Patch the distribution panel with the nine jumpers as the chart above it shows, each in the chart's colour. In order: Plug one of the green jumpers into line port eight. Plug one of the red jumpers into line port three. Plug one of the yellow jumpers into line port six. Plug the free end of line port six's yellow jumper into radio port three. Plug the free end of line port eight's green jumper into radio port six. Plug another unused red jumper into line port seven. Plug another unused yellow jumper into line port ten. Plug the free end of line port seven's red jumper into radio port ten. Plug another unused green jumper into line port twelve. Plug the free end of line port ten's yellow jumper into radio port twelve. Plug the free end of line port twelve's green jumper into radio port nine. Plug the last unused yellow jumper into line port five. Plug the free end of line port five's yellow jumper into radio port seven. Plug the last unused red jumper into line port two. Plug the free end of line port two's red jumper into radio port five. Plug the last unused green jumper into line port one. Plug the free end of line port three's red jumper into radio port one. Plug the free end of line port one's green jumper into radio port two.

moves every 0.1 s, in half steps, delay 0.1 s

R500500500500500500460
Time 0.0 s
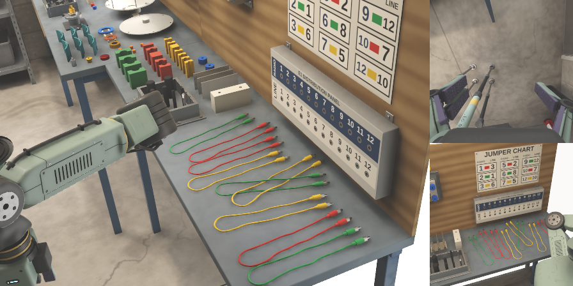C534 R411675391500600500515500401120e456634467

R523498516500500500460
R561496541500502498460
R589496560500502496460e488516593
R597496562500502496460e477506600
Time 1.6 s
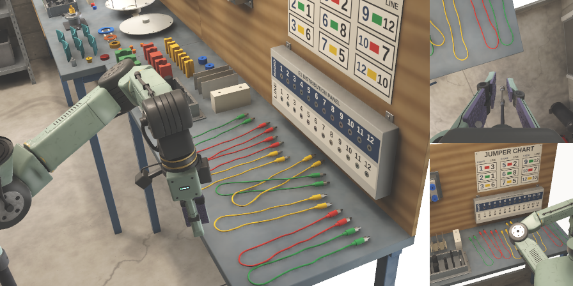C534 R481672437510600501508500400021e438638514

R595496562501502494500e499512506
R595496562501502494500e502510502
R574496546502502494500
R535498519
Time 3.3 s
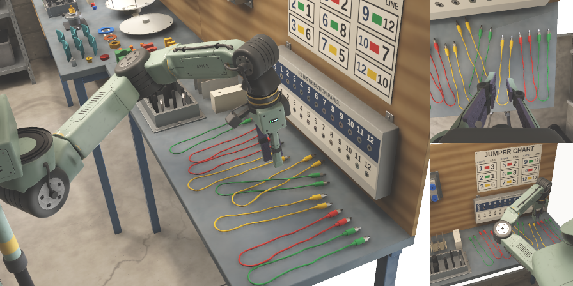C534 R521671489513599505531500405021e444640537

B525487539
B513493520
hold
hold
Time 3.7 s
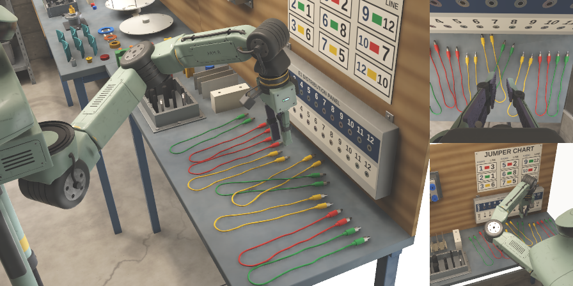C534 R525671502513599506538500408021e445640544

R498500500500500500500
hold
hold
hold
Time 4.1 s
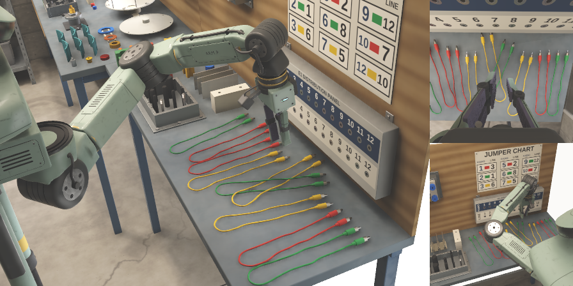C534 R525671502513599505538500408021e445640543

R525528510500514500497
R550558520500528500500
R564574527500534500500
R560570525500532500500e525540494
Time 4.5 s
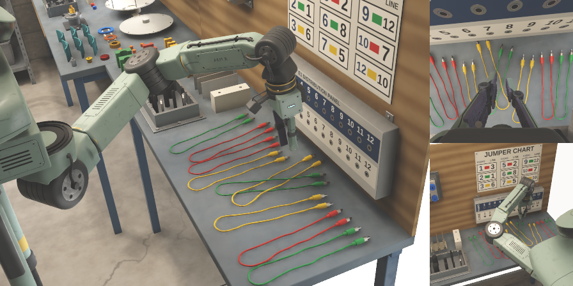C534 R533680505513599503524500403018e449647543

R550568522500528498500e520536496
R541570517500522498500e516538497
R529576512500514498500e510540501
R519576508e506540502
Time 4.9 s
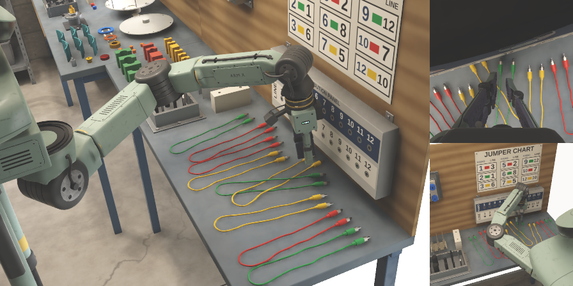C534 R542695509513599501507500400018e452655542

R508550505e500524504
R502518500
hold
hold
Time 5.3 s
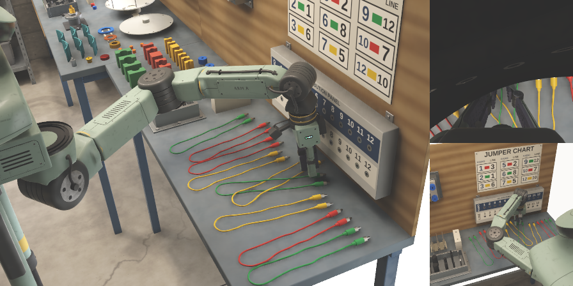C534 R543701509514599501507500400018e452658543

R500512500
R500522500
R500526500500498500500
R500518500
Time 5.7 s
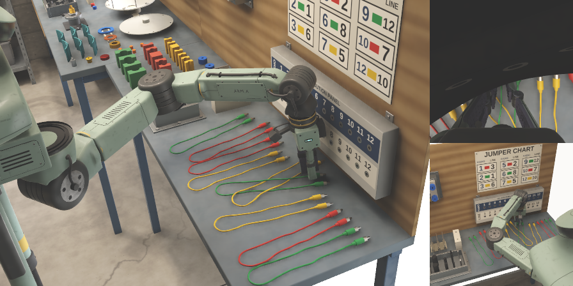C534 R543705509514599501508500400018e452660543

R500510500
hold
R500508500498500502482
hold
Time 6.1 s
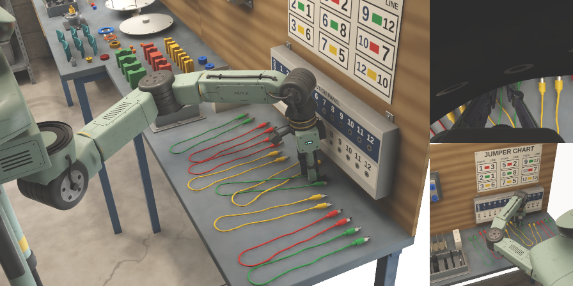C534 R543705509514599502508501400017e452660543

hold
hold
hold
hold
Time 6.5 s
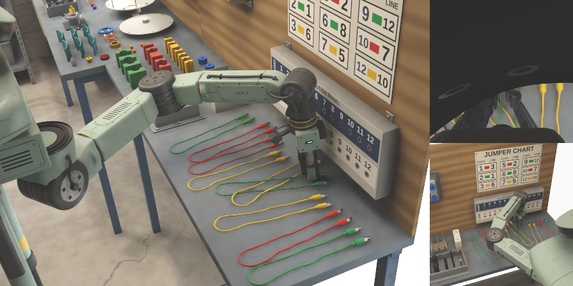C534 R543705510514599502508500400011e452660543

hold
hold
R494468496
R491430493500500500500
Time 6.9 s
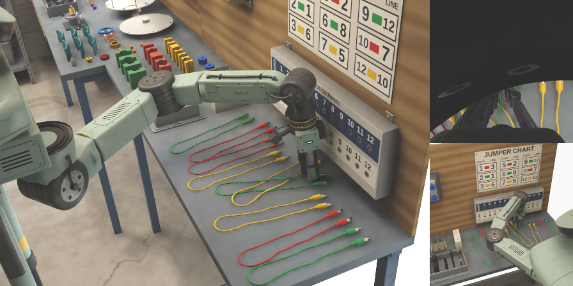C534 R543704509514599501508500400010e452660543

R485402489500498500500e499448494
R483406485500492500500e501444490
R490428481500480498500
R498456480500468498500
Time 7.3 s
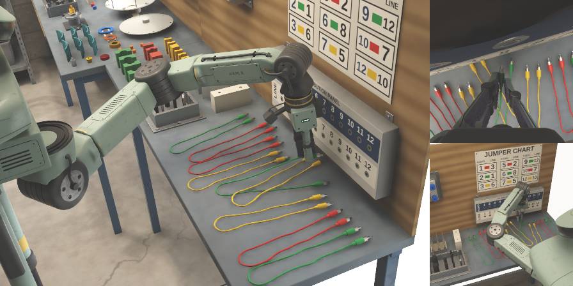C534 R540685506515599502515500401010e452650541

R502472482500462498500
R505476482502464498500
R517482491502474498500
R526490500500484498500
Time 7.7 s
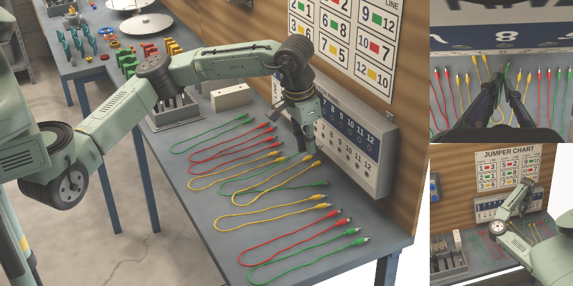C534 R541680503515599507538500407010e455646538

R520496504
R508500503
hold
R500500500
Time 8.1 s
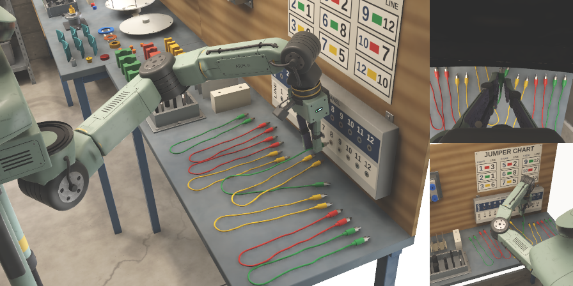C534 R544680504515599507541500409010e456646537

hold
hold
R504500500
R508500503
R512500503e507492493
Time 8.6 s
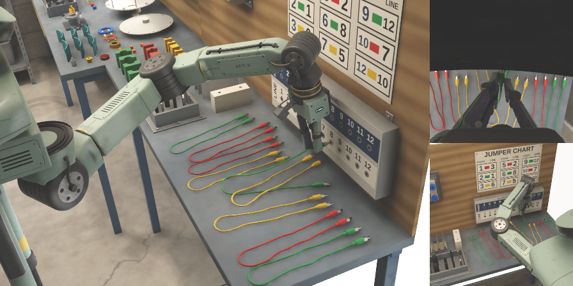C534 R545680504515599507541500409010e457646536

R512500505
R514500505502500496500
R517502507502500494500
R519502508503500492500
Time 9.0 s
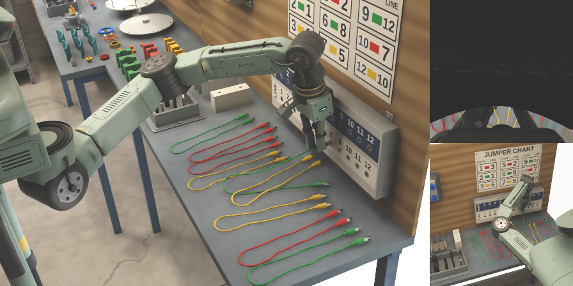C534 R547680505516598507541500409010e458645535

R517502507
R514502505
hold
R508502503
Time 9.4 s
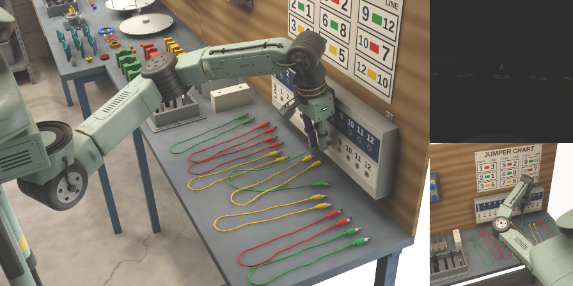C534 R547680505516598508540500409010e458645535

R504500502500498498500
R500500500
R496498498500500500500
hold
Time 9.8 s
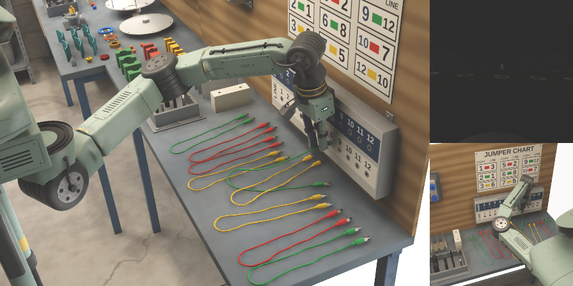C534 R547680505517598508541500409010e458645536

hold
R496498498500500500510
R496498498500500500507
hold
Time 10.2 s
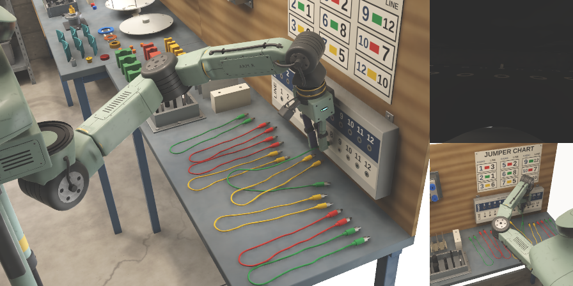C534 R547680504517598508541500409017e458645536

hold
R496498500500500502482
R474482494500498502500
R447466486498496502500e470480518
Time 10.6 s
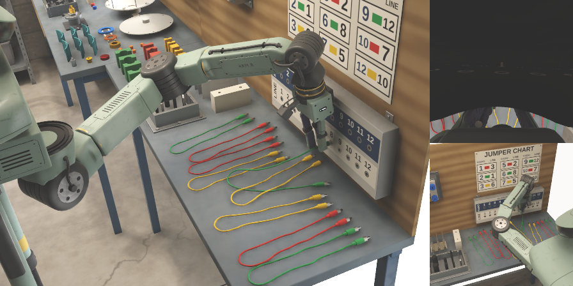C534 R544678504516598508542500409004e457644536

R419474479498494504500e455482528
R402494478498490506500e449494536
R396514477495488508500e441488537
R396524477495488510500e435482535
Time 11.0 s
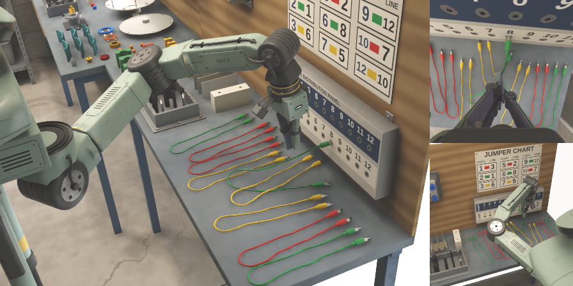C534 R527676500513599507547500412000e446642543

R398536477493490511500e441490529
R402548478493490513500e451512528
R419564481493492513500e464528527
R435580482493494509500e472538524
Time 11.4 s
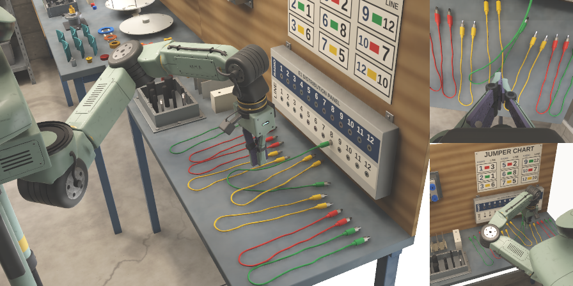C534 R506688495505600503553500415000e435643549

R459590489496496506500
R478586494
R492554497
R498522500
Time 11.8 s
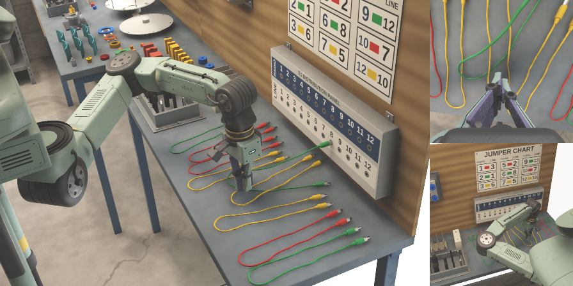C534 R502702494503600502554500416000e433651552

hold
hold
R500512502
R496522500
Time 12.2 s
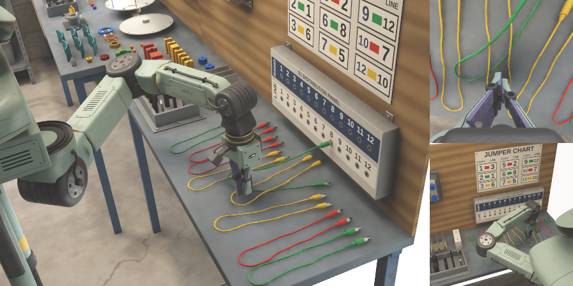C534 R502702494503600502554500416000e432651553

R488522495
R481514488
R468506479e490496503
R456502472e486488503
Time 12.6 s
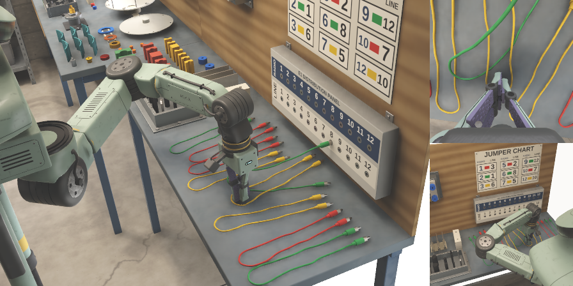C534 R498706492503600502554500416000e431653553

R450500470e488490501
R450500470
R452500470
R454498470
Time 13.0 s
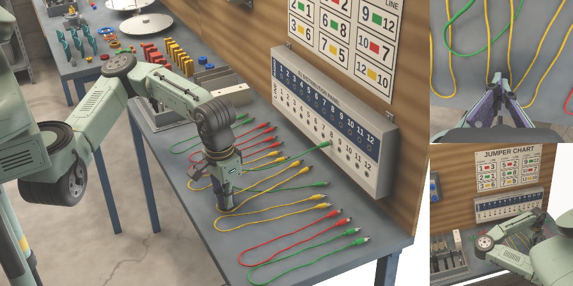C534 R487706485504600502554500416000e428651554

R473486482
R494476496
R504480502500500502500
hold
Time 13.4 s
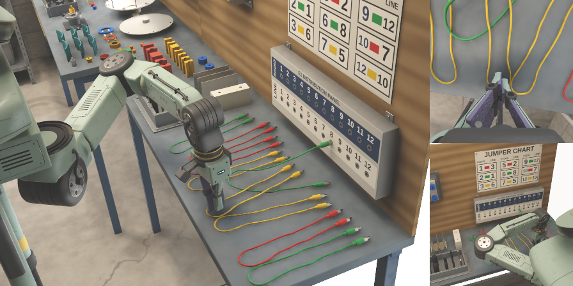C534 R484703483503600502554500416000e428650554

hold
hold
R494494528500502500500
R487492555500506500500
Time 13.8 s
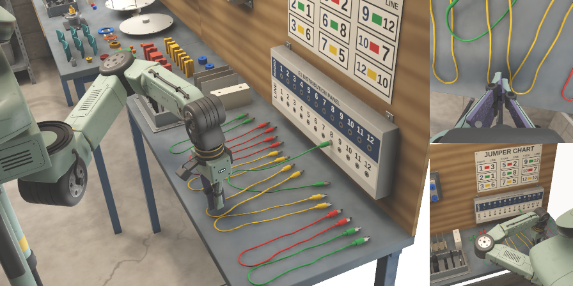C534 R484702485503600502553500415000e427650554

R479492577500508500500e422516524
R479498585500508500500e416518521
R478500589500508500500e414522517
R478500589500508500500e423522510
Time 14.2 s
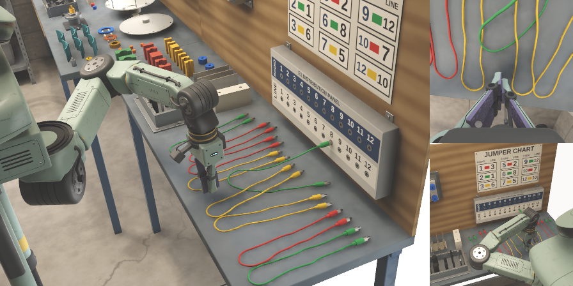C534 R480701502503600501549500413000e410654559

R478500589500508500500e423516506
R479500587500508500500e422484497
R479502585502508500500e426482496
R479502581502506500500e440498495
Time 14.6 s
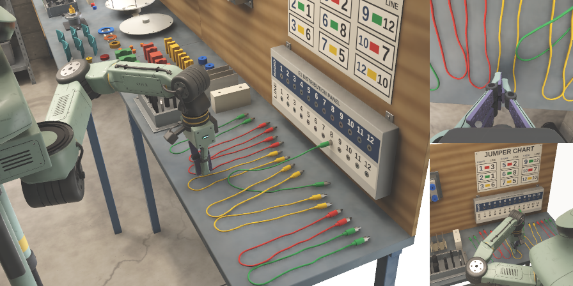C534 R475701520504600501543500410000e393654559

R488504549e468506497
R496502518
R500500500502502500500
hold
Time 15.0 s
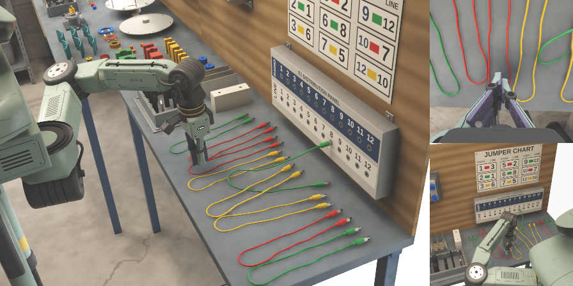C534 R474702526503600501542500409000e389655559

R500500500
R500502500
R498512504
R496522506
R492522501
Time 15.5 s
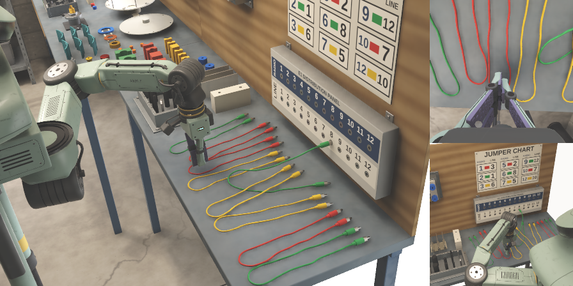C534 R473703527503600502541500409000e388656559

R484514495
R473506488
R463502483
R459500483
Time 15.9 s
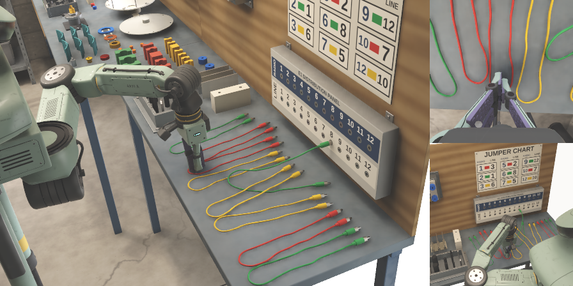C534 R468706525504600502541500409000e384658558

R459498483
R477488490
R494476498e500482496
R504480500
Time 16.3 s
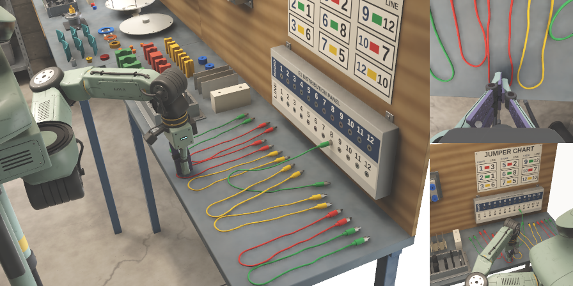C534 R463704523504600502541500409000e379657557

hold
hold
hold
R523494510500500500518
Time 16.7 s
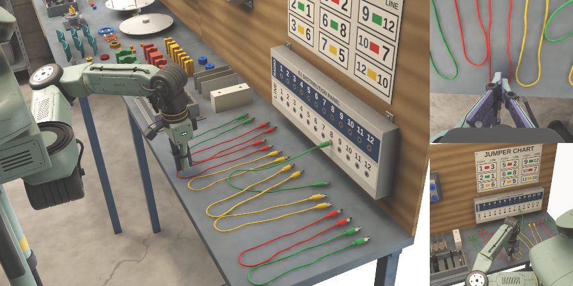C534 R463702523503600502541500409000e380656557

R549488518500500498500
R572492526500500496500
R582498531502500494500e562492507
R586500533502500494500e562490505
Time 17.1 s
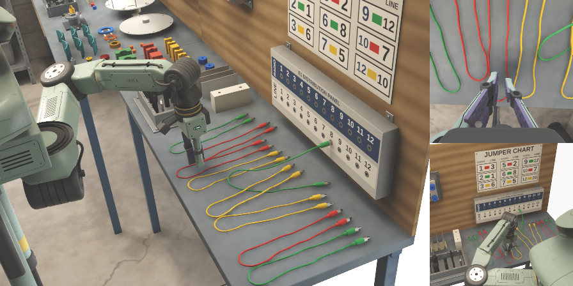C534 R476701528505600502541500409018e390655559

R587500533502502494500
R587500533502502494500
R588500531504500494500
R587500533504500494500e567496496
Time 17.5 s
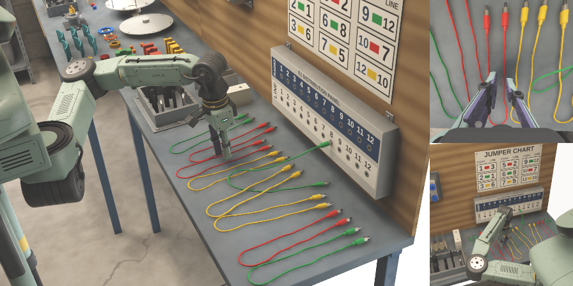C534 R494701534508600503541500409018e404655559

R587500533502500494500e563494493
R586502533502500494500
R578504529503500492500
R549504518
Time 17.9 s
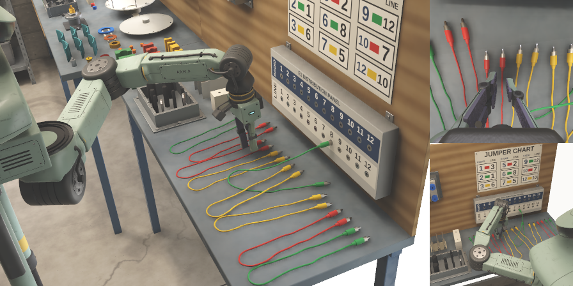C534 R512701541511599505541500409018e417655558

R519502508
R502498502502500498500
hold
R500500500
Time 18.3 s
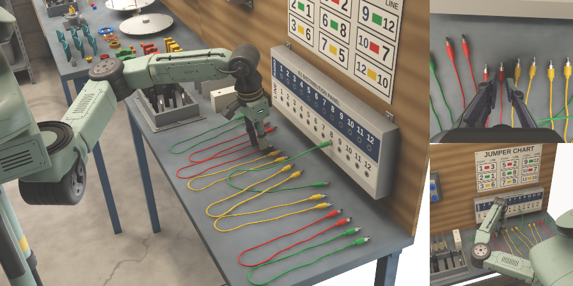C534 R514701542513599506541500409018e419655557

hold
R500506500
R500518500500502500500
R502524500
R502520500
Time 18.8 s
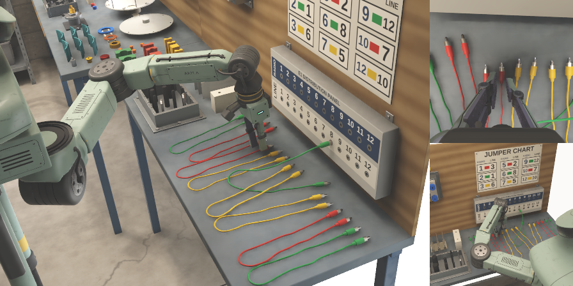C534 R514704542513599505540500408018e419657557

R500512500
hold
hold
R500506500500500502482
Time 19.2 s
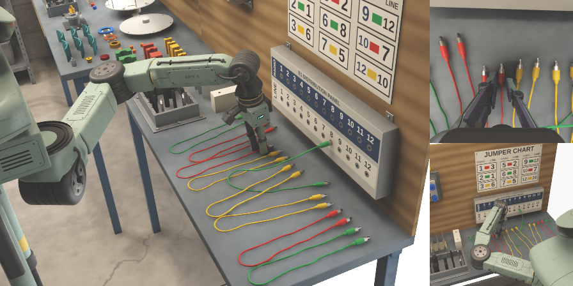C534 R514705542513599506540500408018e419658558

hold
hold
R500504498
hold
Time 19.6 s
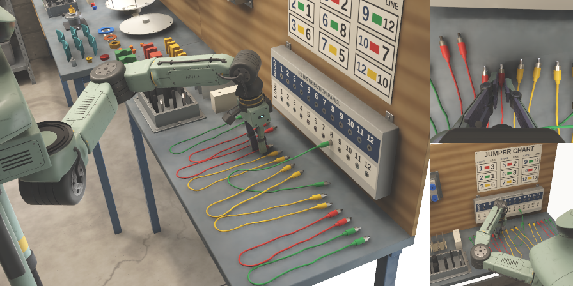C534 R514705542512599506540501408011e419657557

hold
hold
hold
hold
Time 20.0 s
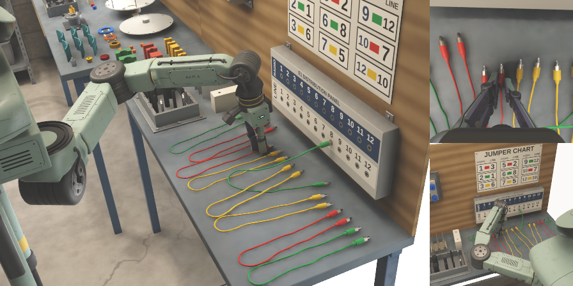C534 R514705542512599506540501408010e419657557

hold
R498470498e498478498
R498434498e502462494
R504406500e507450491
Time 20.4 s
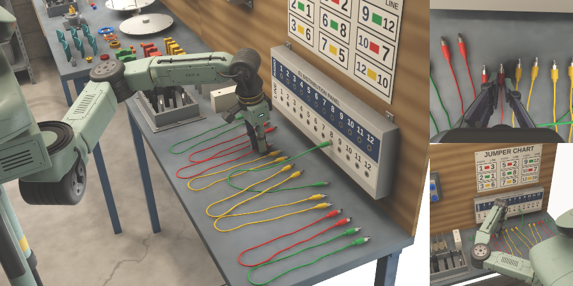C534 R514699542512599506540500408010e419654557

R516406499e521454486
R542416506e548456478
R562434507498502502500e567464471
R561460511
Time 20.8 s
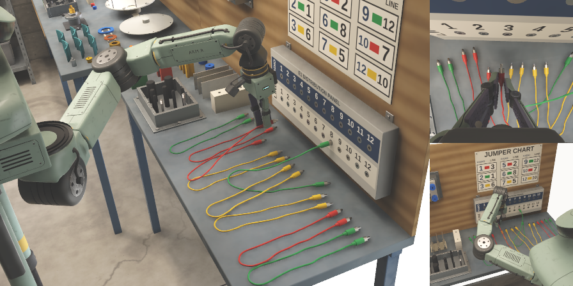C534 R521682542512599505539500408010e428645553

R545484512
R523498510
hold
R502500500502500500500
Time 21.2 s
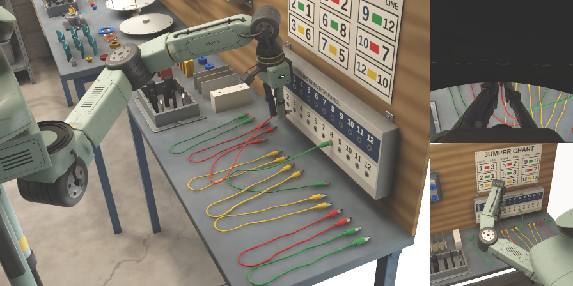C534 R527680544512599504539500408010e434644550

hold
hold
R504500502
R508500503
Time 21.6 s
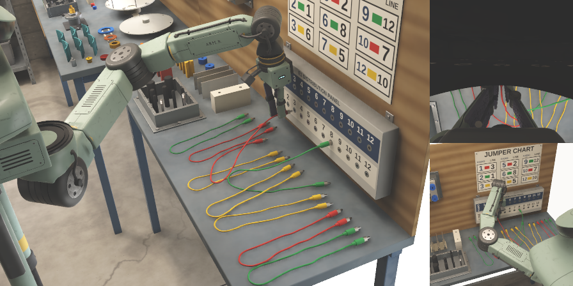C534 R528680544511599505539500408010e434644550

R512500505498500502500
R514500505500500500500
R514502505503500492500
R516502505507500485500
